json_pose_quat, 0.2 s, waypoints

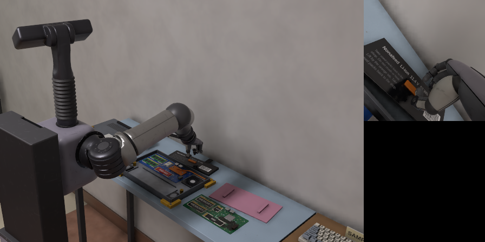R 639 -48 35, 0 0 -100, 100 2 0, 9, tips 15 24 91, 15 55 92, 6 36 62, -8 34 56. Base. Camera -699 -1060 991, 70 57 -43, 64 -77 3
{"arm": {"position": [0.639, -0.048, 0.035], "rotation": [0.000, 0.701, 0.714, -0.002], "gripper": 0.009, "thumb": [0.015, 0.024, 0.091], "index": [0.015, 0.055, 0.092], "middle": [0.006, 0.036, 0.062], "ring": [-0.008, 0.034, 0.056]}, "base": [0.000, 0.000, 0.000]}

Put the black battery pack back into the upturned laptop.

{"arm": {"position": [0.639, -0.048, 0.013], "rotation": [0.000, 0.703, 0.712, -0.001]}}
